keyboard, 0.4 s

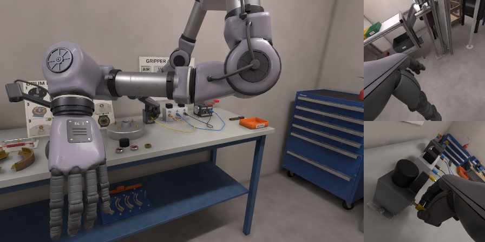R -166 369 1214, 1 100 -1, 85 -1 52, 8, tips 15 34 124, 21 58 125, 5 56 125, -12 43 56, -28 40 50. L -188 232 285, -21 98 2, -53 -13 84, 96, tips 15 12 123, 26 -105 124, 5 -106 125, -16 -106 122, -40 -102 103. Base. Camera 1281, 1 30 95, 100 -3 0

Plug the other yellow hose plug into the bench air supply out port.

R> a4 r1 w4 x8
